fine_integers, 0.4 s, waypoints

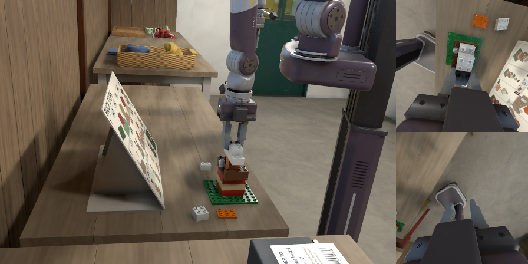R 285 -362 323, 1 0 -100, -33 -94 0, 37. L 243 354 143, 0 0 -100, 92 39 0, 31. Base. Camera 142 1306 525, 19 -92 -35, -97 -23 7
28461,-36223,32304,30944,-5311,95,3739,24299,35354,14252,17335,26187,27,3069,0,0,0

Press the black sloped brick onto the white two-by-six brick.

28424,-36254,32293,30948,-5312,84,3739,24222,35274,13534,17347,26198,15,2078,-16,-17,-1
